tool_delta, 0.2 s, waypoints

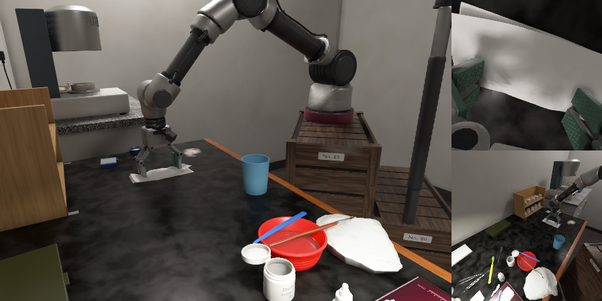R -223 372 938, 0 100 1, -83 0 -55, 107. Camera 376, -1 31 95, 100 3 0

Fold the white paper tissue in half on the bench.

R505499446501500500502
